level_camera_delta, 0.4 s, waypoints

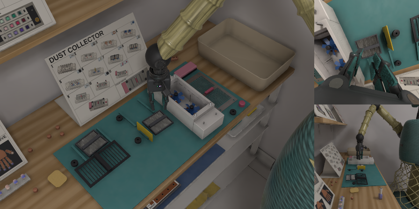R 2 1007 878, 0 100 0, -100 0 -8, 30. Base. Camera 1124, 0 76 65, 100 0 0

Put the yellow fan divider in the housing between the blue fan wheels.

R455525435499431501500 B500500500
